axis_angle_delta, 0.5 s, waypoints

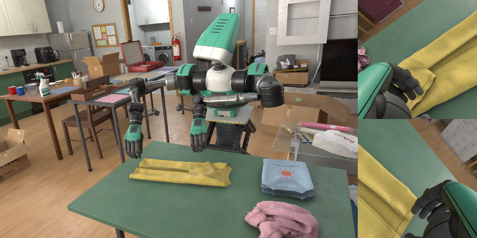R 595 -226 80, -1 1 -100, 93 36 0, 31, tips 15 24 124, 21 70 125, 4 70 125, -13 70 122, -28 72 109. L 459 4 84, 0 0 -100, -96 -28 0, 31, tips 15 -24 124, 21 -70 125, 4 -70 125, -12 -71 122, -28 -72 109. Base. Camera 1429 481 628, -81 -47 -34, -47 88 -9

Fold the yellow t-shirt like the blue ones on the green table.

right position: 2.4 -0.1 0.8; rotation: 0.01 -0.01 1.00 20.2; gripper: 3.1; thumb: 0.0 0.0 0.0; index: 0.0 0.0 0.0; middle: 0.0 0.0 0.0; ring: 0.0 0.0 0.0; little: 0.0 0.0 0.0
left position: 3.2 -7.5 1.1; rotation: 0.00 -0.01 -1.00 34.1; gripper: 3.1; thumb: 0.0 0.0 0.0; index: 0.0 0.0 0.0; middle: 0.0 0.0 0.0; ring: 0.0 0.1 0.0; little: 0.0 0.0 0.0
base: 0.0 0.0 0.0
